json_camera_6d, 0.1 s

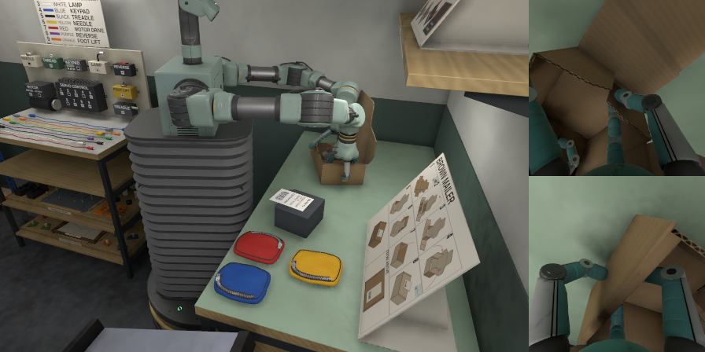R 285 3 1256, 0 85 53, 0 -53 85, 14, tips 0 -22 128, 10 6 123, -10 7 124. L 299 -107 1407, -8 87 48, 28 -45 85, 69, tips 0 5 145, 100 -54 126, -4 -8 146. Base. Camera 645, 1 -87 -49
{"right": {"position": [0.285, 0.003, 1.256], "rotation": [-1.000, -0.004, -0.003, -0.001, -0.532, 0.847], "gripper": 0.014, "thumb": [0.000, -0.022, 0.128], "index": [0.010, 0.006, 0.123], "middle": [-0.010, 0.007, 0.124]}, "left": {"position": [0.299, -0.107, 1.407], "rotation": [-0.956, -0.204, 0.211, 0.282, -0.445, 0.850], "gripper": 0.069, "thumb": [0.000, 0.005, 0.145], "index": [0.100, -0.054, 0.126], "middle": [-0.004, -0.008, 0.146]}, "base": [0.000, 0.000, 0.000]}

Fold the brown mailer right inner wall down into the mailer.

{"right": {"position": [0.284, 0.009, 1.262], "rotation": [-1.000, -0.003, -0.006, -0.003, -0.522, 0.853], "gripper": 0.009, "thumb": [0.000, -0.015, 0.129], "index": [0.012, 0.006, 0.128], "middle": [-0.012, 0.007, 0.128]}, "left": {"position": [0.300, -0.103, 1.409], "rotation": [-0.958, -0.194, 0.210, 0.277, -0.454, 0.847], "gripper": 0.067, "thumb": [0.000, -0.009, 0.136], "index": [0.096, -0.054, 0.128], "middle": [0.004, 0.003, 0.140]}, "base": [0.000, 0.000, 0.000]}
